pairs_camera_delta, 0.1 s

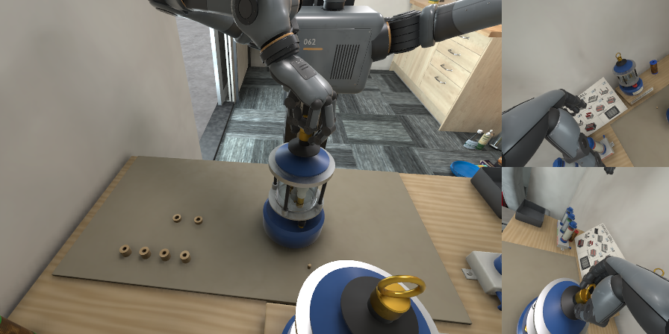R 105 -69 468, 1 75 66, 74 44 -51, 28, tips 16 24 123, 26 69 125, 6 69 125, -13 40 66. L 408 -210 320, 2 75 67, 8 -67 74, 96, tips 17 13 122, 29 -106 123, 6 -107 125, -18 -107 121. Base. Camera 562, -2 -75 -66

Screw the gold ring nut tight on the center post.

R: position x=+0 y=+0 z=-1 rotation rx=-0.4 ry=-17.6 rz=-15.6 grip=-1 thumb thumb_x=+0 thumb_y=+0 thumb_z=+0 index index_x=+0 index_y=+0 index_z=+0 middle middle_x=+0 middle_y=+0 middle_z=+0 ring ring_x=+0 ring_y=+0 ring_z=+0 | L: position x=+0 y=+0 z=+0 | base forward=+0 left=+0 turn_left=+0.0
